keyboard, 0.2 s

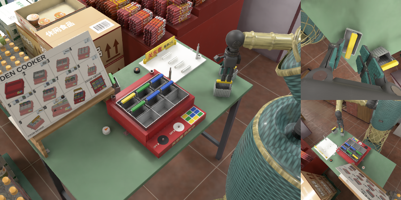R 395 1102 1151, 0 100 0, 11 0 99, 42. Base. Camera 1233, 0 75 66, 100 0 0

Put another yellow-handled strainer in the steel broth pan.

-
